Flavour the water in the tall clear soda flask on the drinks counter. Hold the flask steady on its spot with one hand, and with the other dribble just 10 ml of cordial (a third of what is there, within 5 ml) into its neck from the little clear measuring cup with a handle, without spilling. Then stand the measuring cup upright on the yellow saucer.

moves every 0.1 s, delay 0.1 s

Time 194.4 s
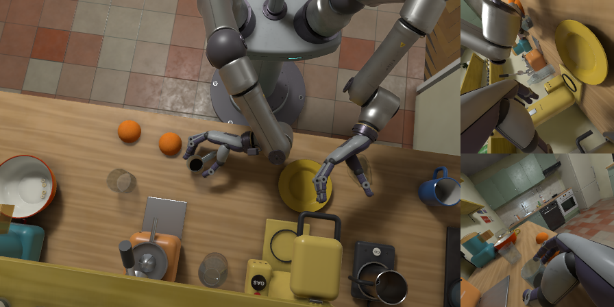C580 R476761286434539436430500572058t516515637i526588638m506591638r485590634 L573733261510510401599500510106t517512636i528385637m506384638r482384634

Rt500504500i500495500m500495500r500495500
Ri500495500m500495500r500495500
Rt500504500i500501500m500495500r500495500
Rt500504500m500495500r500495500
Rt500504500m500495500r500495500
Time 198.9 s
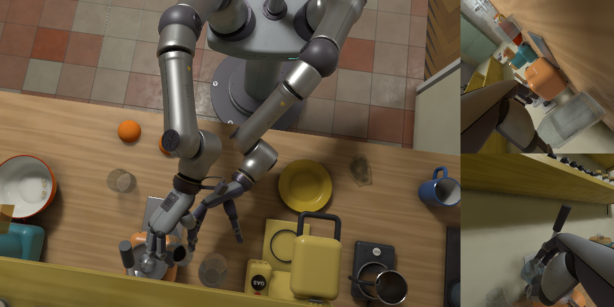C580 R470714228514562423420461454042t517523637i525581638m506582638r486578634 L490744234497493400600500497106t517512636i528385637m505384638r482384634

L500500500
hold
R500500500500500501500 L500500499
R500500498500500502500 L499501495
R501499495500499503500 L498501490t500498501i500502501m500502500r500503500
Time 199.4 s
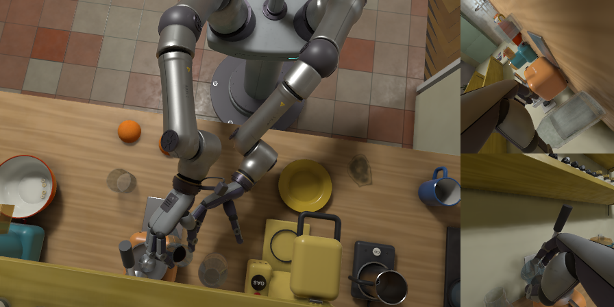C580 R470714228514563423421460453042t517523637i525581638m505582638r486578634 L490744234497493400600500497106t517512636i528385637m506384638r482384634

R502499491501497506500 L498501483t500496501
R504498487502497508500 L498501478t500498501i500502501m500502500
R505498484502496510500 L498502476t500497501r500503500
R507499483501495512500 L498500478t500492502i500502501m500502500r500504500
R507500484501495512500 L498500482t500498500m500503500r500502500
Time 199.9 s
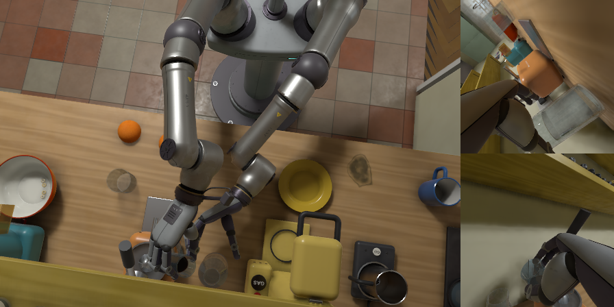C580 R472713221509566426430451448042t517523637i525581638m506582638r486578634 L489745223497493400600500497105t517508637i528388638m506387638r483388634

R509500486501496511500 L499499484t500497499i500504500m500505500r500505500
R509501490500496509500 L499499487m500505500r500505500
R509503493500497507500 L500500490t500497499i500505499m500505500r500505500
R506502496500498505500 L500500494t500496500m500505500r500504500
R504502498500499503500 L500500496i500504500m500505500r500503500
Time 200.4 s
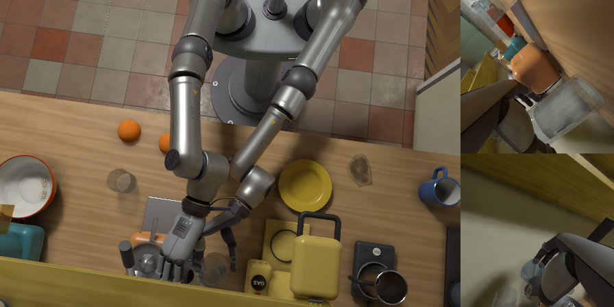C580 R476714215502569427444441442042t517523637i525581638m506582638r486578634 L488744216497494400600500497092t517502637i528394638m505394638r483395634

Lt500496500i500501500m500501500
Lt500491501i500504501m500501500
Lt500498500i500501500m500501500r500503500
Lt500495500i500504500m500503500r500505500
Lt500490500i500506500m500505500
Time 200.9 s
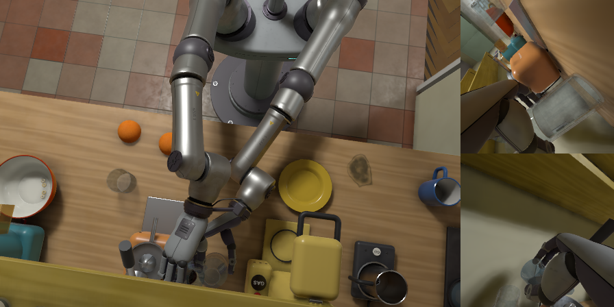C580 R477714215502568427445440442042t517523637i525581638m505582638r486578634 L488744215497493400600500497082t517496637i527398638m506397638r484399634

Lt500485500i499509501m500506500r500503500
Lt500487500r500502500
Lt500487499i499510500m500507500r500505500
hold
Lr500504500
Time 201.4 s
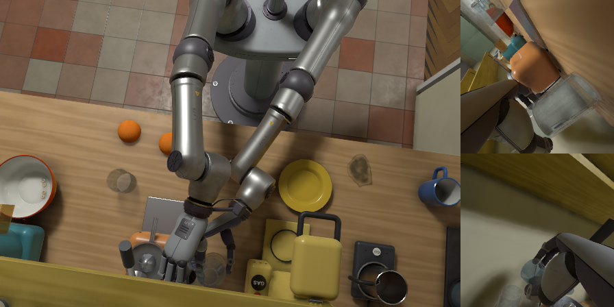C580 R477714215502568427445440442042t517523637i525581638m506582638r486578634 L488744215497493400600500497069t517489637i527403639m506403638r484405634

Lt501486499
hold
Lm500504499r500502500
hold
hold
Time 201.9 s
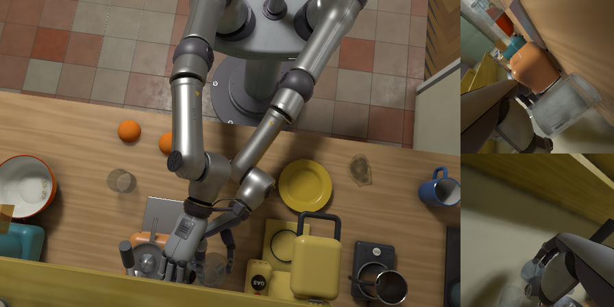C580 R477714215502568427445440442042t517523637i525581638m505582638r486578634 L488744215497493400600500497069t517489637i527404639m505403638r484407634

hold
hold
hold
hold
hold
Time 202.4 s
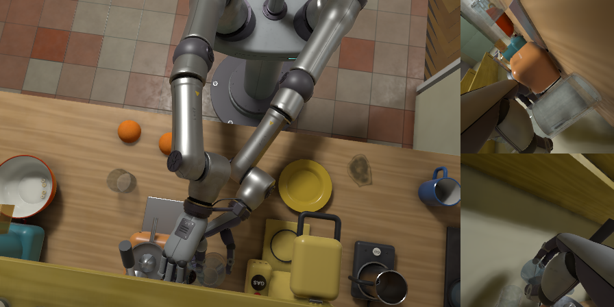C580 R477714215502568427445440442042t517523637i525581638m505582638r486578634 L488744215497493400600500497069t517489637i527404639m505403638r484407634

hold
hold
hold
Rt500516497i500492498r500498500
hold
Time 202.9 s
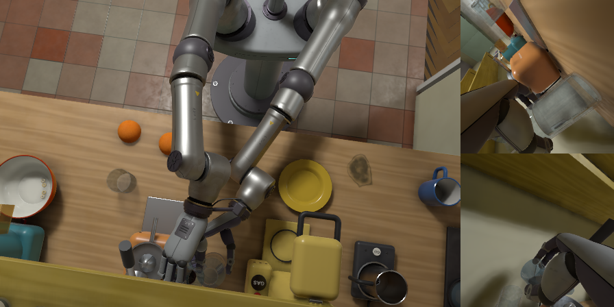C580 R477714215502568427445440442042t517523637i525581638m505582638r486578634 L488744215497493400600500497069t517489637i527404639m506403638r484407634

hold
hold
hold
Rt501517497i499491499r500497499
hold
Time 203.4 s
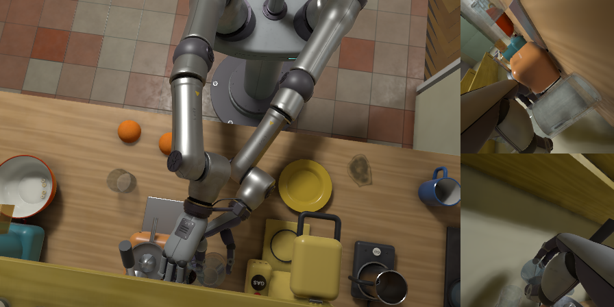C580 R477714215502568427445440442042t517523637i525581638m505582638r486578634 L488744215497493400600500497069t517489637i527404639m506403638r484407634

hold
hold
hold
hold
hold
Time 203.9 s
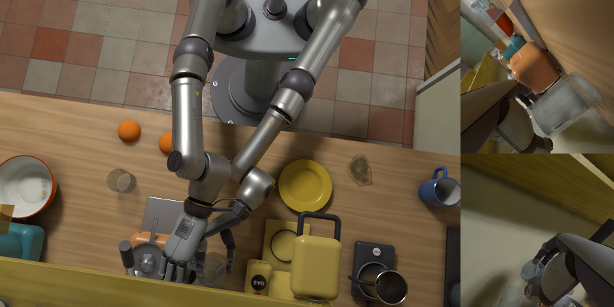C580 R477714215502568427445440442042t517522637i525580638m506581638r486577634 L488744215497493400600500497069t517489637i527404639m506403638r484407634

hold
hold
hold
hold
hold
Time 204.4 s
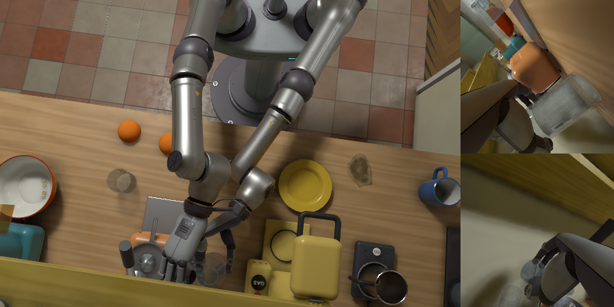C580 R477714215502568427445440442042t517522637i525580638m505581638r486577634 L488744215497493400600500497069t517489637i527404639m505403638r484407634

hold
hold
hold
R501499500500500502500
R502499500501500504500
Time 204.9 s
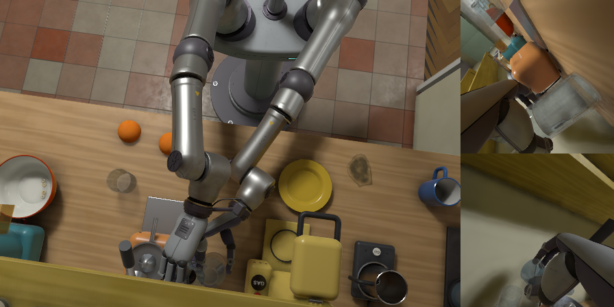C580 R477714215501568427445440442042t517522637i525580638m505581638r486577634 L488744215497493400600500497069t517489637i527404639m505403638r484407634

R503500500502500505500
R503500500503500507500
R503500499504500509500
R503501499505500509500
R504500499504500510500
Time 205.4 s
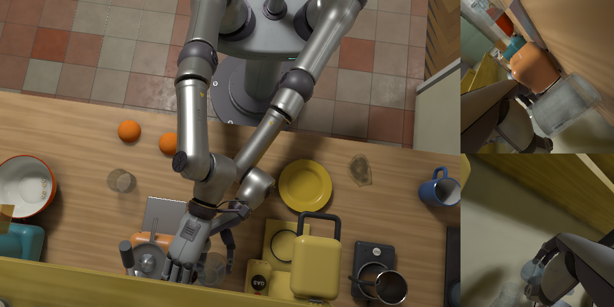C580 R478715215492572431453436439042t517522637i525580638m505581638r486577634 L488744215497493400600500497069t517489637i527404639m505403638r484407634

R505499500502500510500
R504499500501501510500
R503500500500501511500
R504500500500500511500
R503499500500500510500
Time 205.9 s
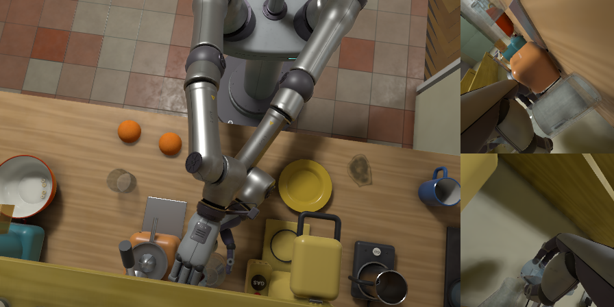C580 R479715215478571433465430437042t517522637i525580638m505581638r486577633 L488744215497493400600500497069t517489637i527404639m506403638r484407634

R502500500500500510500
R503500500500500510500
R502499500501500507500
R502500500501500505500
hold
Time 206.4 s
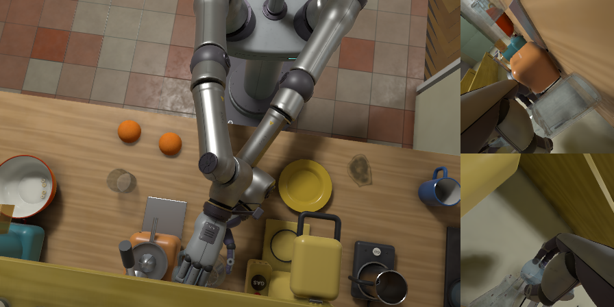C580 R480714215467567434477426436042t517522637i525581638m506581638r486577633 L488744215497493400600500497069t517489637i527404639m506403638r484407634

Lt500485499i499509500m500507500
hold
R499500500500500499500
R498500500500500496500
R498499500500500492500
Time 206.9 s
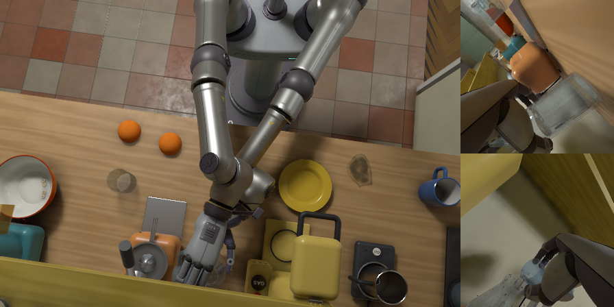C580 R480714215467567434477426436042t517522637i525581638m506581638r486577633 L488744215497493400600500497069t517489637i527404639m506403638r484407634

R497499501500500489500
R496500501499500487500
R496499500499500485500
R495500500500500485500
R495500501498499486500t499517496r500499500
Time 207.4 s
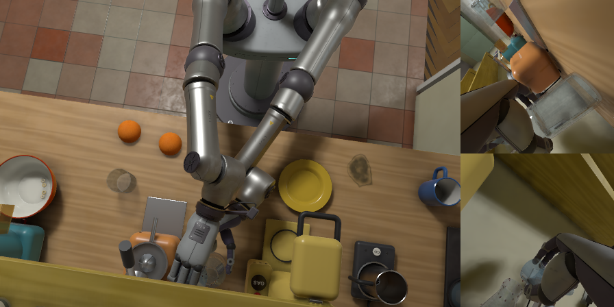C580 R478715215485573433459434437042t517522637i525581638m506581638r486577633 L488744215497493400600500497069t517489637i527404639m505404638r484407634

R495499501495499486500
R496499501495500488500
R497500501496500491500
R498499501497499494500
R497500501499499495500
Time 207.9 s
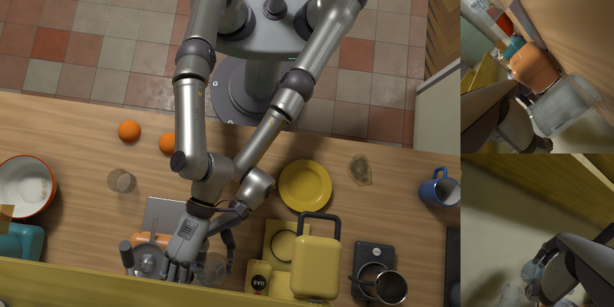C580 R477714215499569428447438442042t516522637i525580638m505581638r486577634 L488744215497493400600500497069t517489637i527404639m505404638r484407634

hold
hold
hold
hold
hold
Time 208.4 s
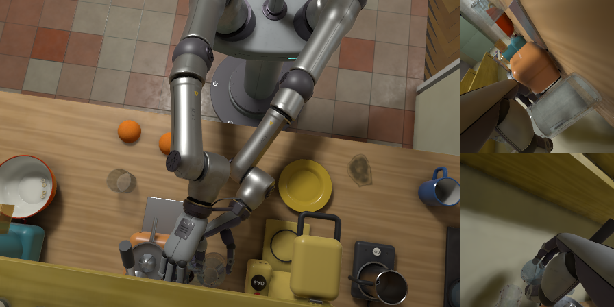C580 R477715215502569427445440442042t516522637i525580638m505581638r486577634 L488744215497493400600500497069t517489637i527404639m506404638r484407634

hold
Rt501517496
hold
hold
hold
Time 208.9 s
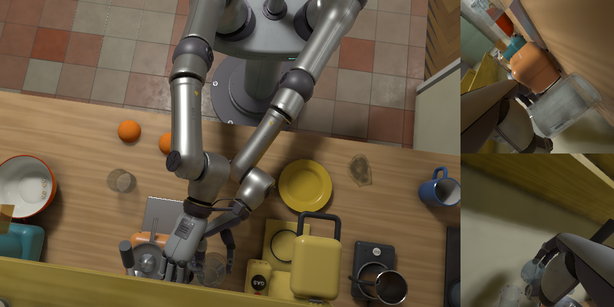C580 R477714215502569427445440442042t516522637i525580638m505581638r486577634 L488744215497493400600500497069t517489637i527404639m506404638r484407634

hold
hold
hold
hold
hold
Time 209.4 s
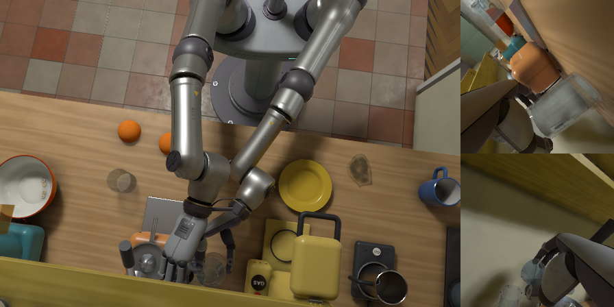C580 R477714215502569427445440442042t516522637i525580638m506581638r486577634 L488744215497493400600500497069t517489637i527404639m505404638r484407634

hold
hold
Rt502517497
hold
hold
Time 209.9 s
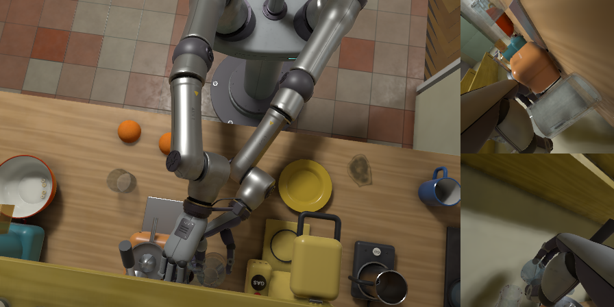C580 R477714215502569427445440442042t517522637i525580638m505581638r486577634 L488744215497493400600500497069t517489637i527404639m506404638r484407634

hold
hold
hold
hold
hold
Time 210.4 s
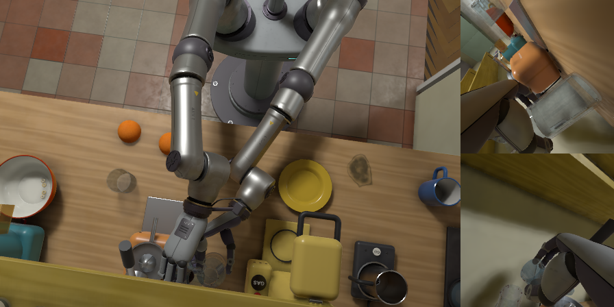C580 R477714215502569427445440442042t517522637i525580638m506581638r486577634 L488744215497493400600500497069t517489637i527404639m505404638r484407634

hold
hold
hold
hold
hold
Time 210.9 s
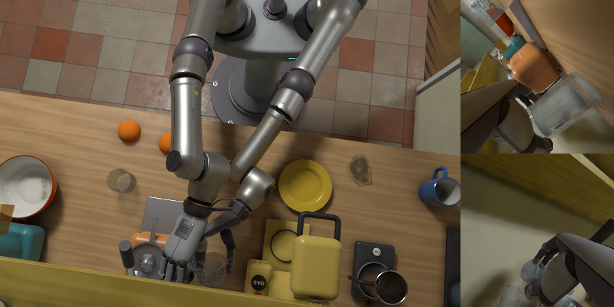C580 R477714215502569427445440442042t517522637i525580638m505581638r486577634 L488744215497493400600500497069t517489637i527404639m505404638r484407634

hold
hold
hold
hold
hold
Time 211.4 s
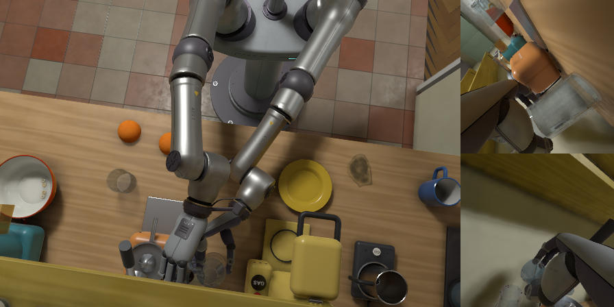C580 R477714215502569427445440442042t517522637i525580638m506581638r486577634 L488744215497493400600500497069t517489637i527404639m505404638r484407634

hold
hold
hold
hold
hold
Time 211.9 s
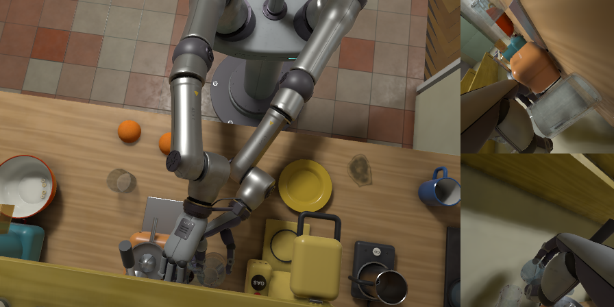C580 R477714215502569427445440442042t517522637i525580638m506581638r486577634 L488744215497493400600500497069t517489637i527404639m505404638r484407634

hold
R499498500504501500500 Li499509499m500506499r500502500
R499497500507501499500 Lt500491499i500506499m500504499r500501500
R500497501506499498500 Lt500504500i500498500m500497500r499493500
R499496503502499497500 Lt500505500i500499500m500499500r500495500
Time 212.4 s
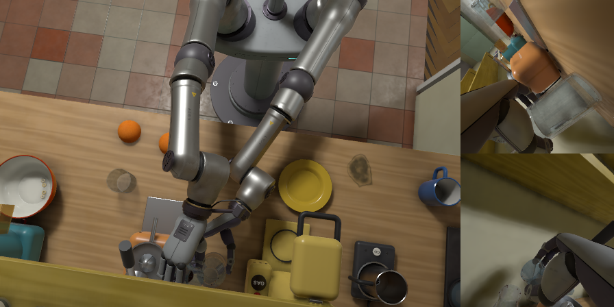C580 R476714215502573432444444438042t517522637i525580638m506581638r486577634 L488744215497493400600500497070t517490637i527404638m505404638r484407634

R498494505500500496500 L500500502t500510500i501493500m500493500r499491500
R498493507500500496500 L500500504t500505500i500498500m500498500r500498500
R498493508500500495500 L500499507500501500500t500507500i501494500m500494500r499494500
R498493509500500494500 L500499510t500503500i500497500m500497500r500497500
R499493510500500494500 L502498517t500508500i501492500m500492500r499492500
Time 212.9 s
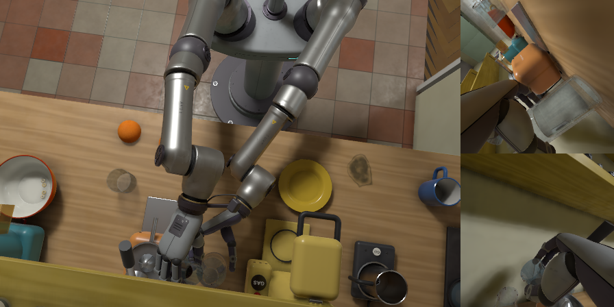C580 R476711219509573432440450438042t517522637i525580638m505581638r486577634 L488744218496493400600500496087t517500637i527397638m505397638r484397634

R500494510500500495500 L504498524t500510499i501494501m500490500r499491500
R501495510500500495500 L509496529r499491500
R502496510500500495500 L515496532i500496499
R504496511500500495500 L525493534501499500500r500498500
R505497511500500494500 L533491533502499500500
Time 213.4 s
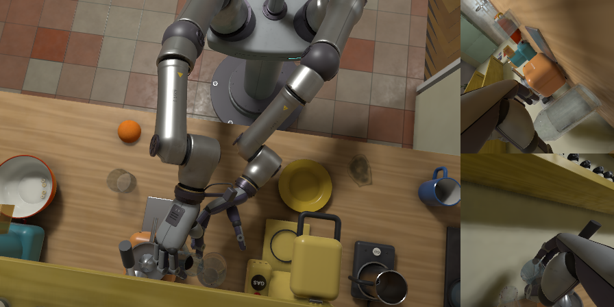C580 R477708224516572432435456438042t517523637i525580638m505581638r486577634 L493742232496493400600500496106t516511636i528389638m505387638r483386634

R506497513500500493500 L540489530503500500500
R508499514500500493500t500517497m500494499r500498500 L544489527503500500500
R512500516500500492500 L547490524504500500500
R514502517500501491500 L548490522504500499500
R516503518500501490500 L550490520504500500500
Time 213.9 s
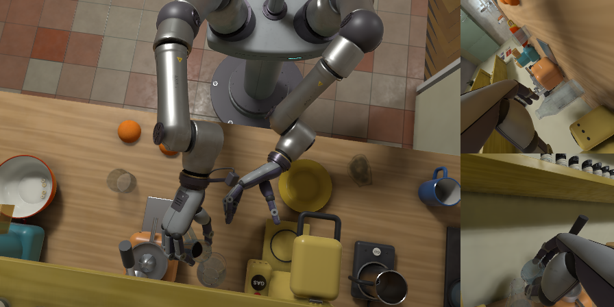C580 R482707231526568431429465439042t516523637i525580638m505581638r486577634 L517737247497498400600500497106t516511636i528387638m506386638r483386634

R519505520500501490500r500497499 L551490518505500500500
R524508521500501489500 L551491517505500500500
R529510522500501487500 L551492516505500500500
R534513524500501486500 L551492515504500500500
R537515526500502486500 L552492514504500500500
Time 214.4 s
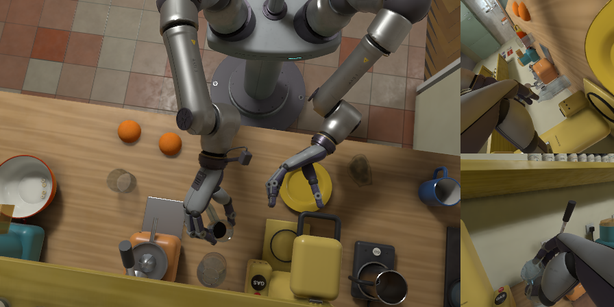C580 R496711242539560430422480441042t516522637i525580638m506581638r486577634 L544732257496506400600500496106t516511636i528387638m505386638r483386634

R539518525500502486500 L551493514
R541519524500502487500 L551494514502499500500
R542521523500502489500 L552494513
R543522522500502491500 L552494512501500500500
R542523521500502494500 L550495511
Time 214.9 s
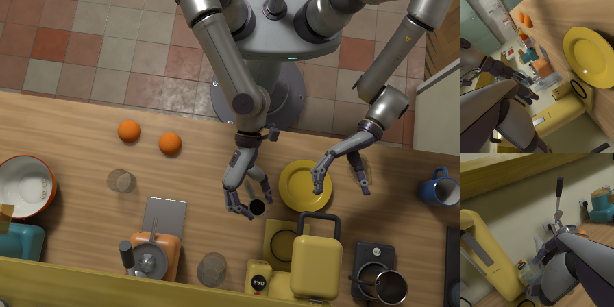C580 R518721255549548427418498443042t516523637i525580638m506581638r486577634 L573728264497510401600500497106t516511636i528387638m505386638r483386634

R541524520501502497500 L548496511
R541526520501502499500 L543496509
R541528519500502500500 L534497507
R538531517 L523498505
R535533515501501500500 L515498503
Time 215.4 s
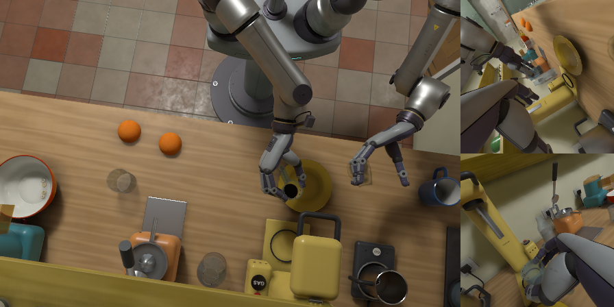C580 R541735266548546426416502446042t516523637i525580638m506581638r486577634 L596727269496511401600500496106t516511636i528387638m505386638r483386634

R529534513 L507500501
R521531509
R514527506 L499500500
R509521504
R504514502
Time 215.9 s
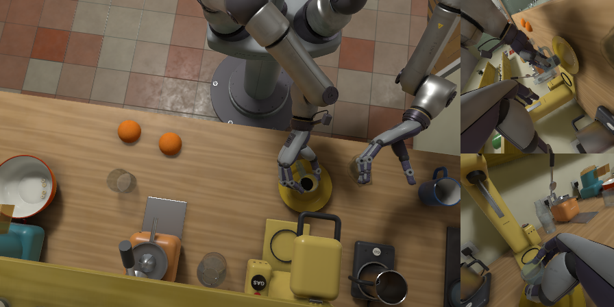C580 R554752271548547426415502447042t516523637i525580638m506581638r486577634 L598726270496510401600500496106t516511636i528387638m505386638r483386634

R502508501 L500500500
R500504501
hold
Rt502517497m500493498
hold
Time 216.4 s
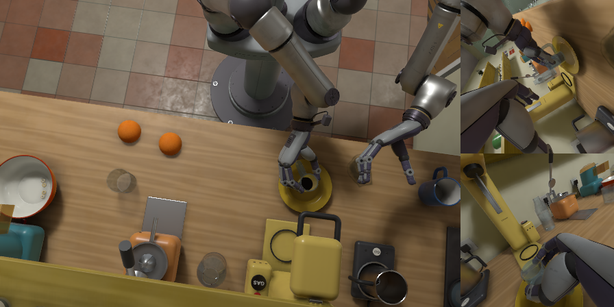C580 R554755272548547426415502447042t516523637i525580638m506581638r486577634 L598726270496510401600500496106t516511636i528387638m506386638r483386634

R500500500
R501502499
R501504499
R501505500
R501505500
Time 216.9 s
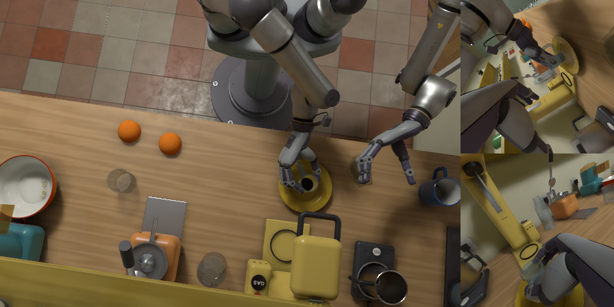C580 R554756271548547426415502447042t517523637i525580638m505581638r486577634 L598726270496510401600500496106t516511636i528387638m506386638r483386634

R501506500
R501506500
R500505500
R500505500
R500505500
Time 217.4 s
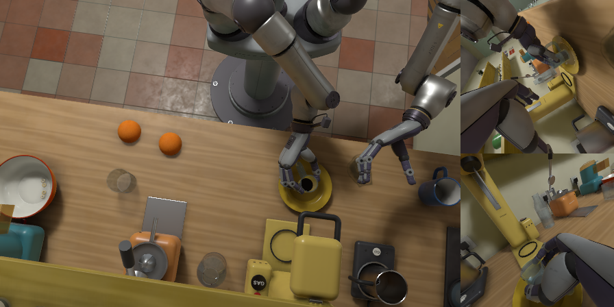C580 R555759271548547426415502447042t517523637i525580638m506581638r486577634 L598726270496510401600500496106t516511636i528387638m505386638r483386634

R500500500
hold
hold
hold
hold
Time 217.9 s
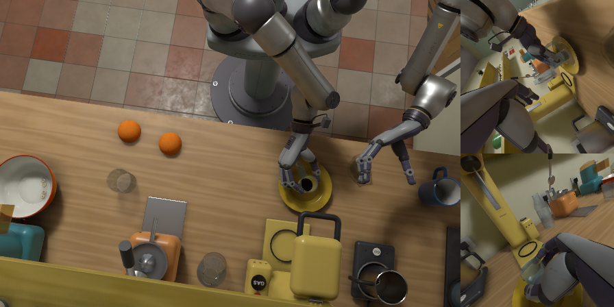C580 R555760271548547426415502447042t517522637i525580638m506581638r486576634 L598726270496510401600500496106t516511636i528387638m505386638r483386634

hold
hold
Rt500515497m500494498r500499500
Rt500507499i500496499m500497499
Rt500499500i500501500m500501500r500501500
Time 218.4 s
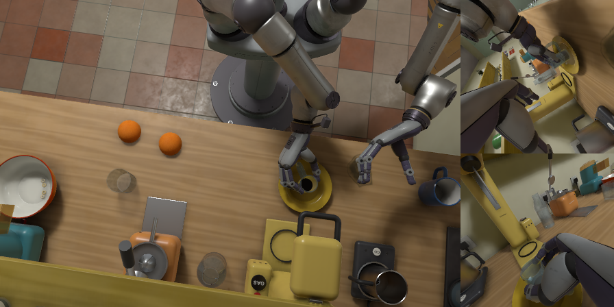C580 R555760271548547426415502447042t517522637i525580638m506581638r486577634 L598726270496510401600500496106t516511636i528387638m506386638r483386634

hold
Rt500499500i500502500m500502500r500502500
Rt500499500i500502500m500502500r500503500
Rr500501500
Rt500496500i500503500m500503500r499507500
